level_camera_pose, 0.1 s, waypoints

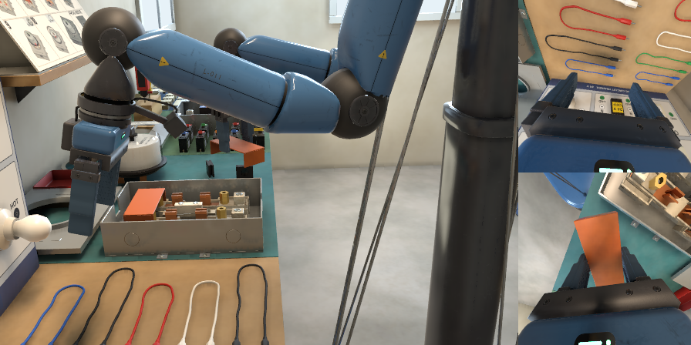R -65 346 1138, 0 100 1, -77 1 -64, 57. L -229 273 618, -24 97 -5, 2 -5 -100, 94. Base. Camera 475, -1 35 94, 100 3 0
R484586534500600501423501436057 L443568404476597495502495400094 B500500500

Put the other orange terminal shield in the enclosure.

R484586521500600500414500448055 L443568404476597495502496400094
